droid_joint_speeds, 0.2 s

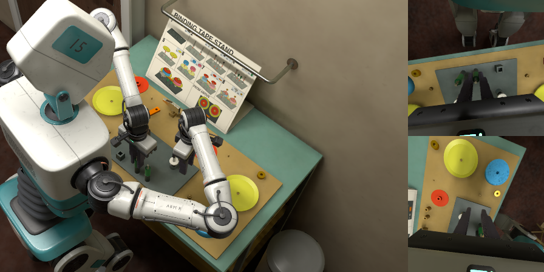R joints 87 55 -75 124 -85 101 139, 365 -216 167, 0 0 -100, -94 -35 0, 32. L joints 110 -5 -110 110 -76 63 -63, 277 -68 85, 0 0 -100, -17 99 0, 17. Torso joints 329. Base. Camera -263 -817 1574, 44 38 -82, 76 -64 11

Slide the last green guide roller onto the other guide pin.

[0.00, 0.00, 0.00, 0.00, 0.00, 0.00, 0.00, 0.75, 0.00, 0.00, 0.00, 0.00, 0.00, 0.00, 0.00, 0.75, 0.000, 0.000, 0.000, 0.00]
